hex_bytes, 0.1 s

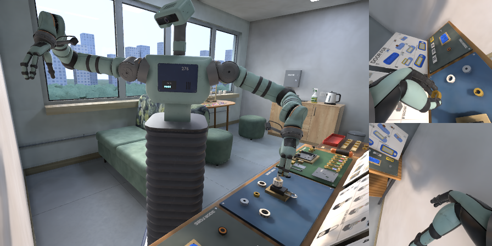R -470 22 645, 0 100 0, -3 0 -100, 81, tips 13 -10 103, 18 89 104, 3 90 105. L 334 299 563, 1 100 0, 40 -1 91, 13, tips 13 -25 105, 21 -51 105, 6 -50 105. Base. Camera 421, 1 25 97, 100 -4 0

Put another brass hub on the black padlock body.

80080080080080080000080080080080080080080080080081C89B80B8037FD9BEFF6800800800800800800800800800800800800
